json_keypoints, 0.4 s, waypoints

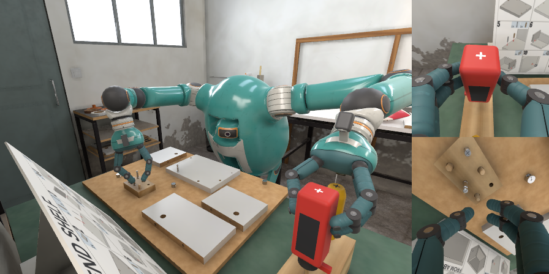R 593 27 79, 0 26 -97, -83 54 14, 17, tips 0 -18 145, 12 17 147, -12 16 146. L 585 506 188, 86 -3 -50, -5 -100 -2, 38, tips 0 27 145, 12 -28 147, -12 -28 147. Base. Camera 874 567 391, -69 -64 -32, -67 74 -3
{"right": {"points": [592.6, -4.1, 194.5, 608.4, 16.6, 75.9, 577.5, 36.7, 81.2], "thumb": [0.0, -17.7, 145.4], "index": [11.5, 16.9, 146.6], "middle": [-11.5, 16.5, 146.4]}, "left": {"points": [481.6, 510.0, 248.0, 583.8, 477.0, 187.1, 586.8, 534.9, 188.3], "thumb": [0.0, 27.2, 145.2], "index": [11.5, -28.0, 146.7], "middle": [-11.5, -27.8, 146.7]}, "base": [0.0, 0.0, 0.000]}

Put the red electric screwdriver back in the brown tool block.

{"right": {"points": [592.4, -4.2, 194.6, 608.2, 16.4, 76.0, 577.3, 36.6, 81.2], "thumb": [0.0, -17.8, 145.4], "index": [11.5, 17.0, 146.5], "middle": [-11.5, 16.6, 146.4]}, "left": {"points": [481.6, 510.0, 248.2, 583.3, 467.3, 187.2, 587.3, 544.5, 188.9], "thumb": [0.0, 39.9, 145.2], "index": [11.5, -39.7, 146.7], "middle": [-11.5, -39.5, 146.6]}}
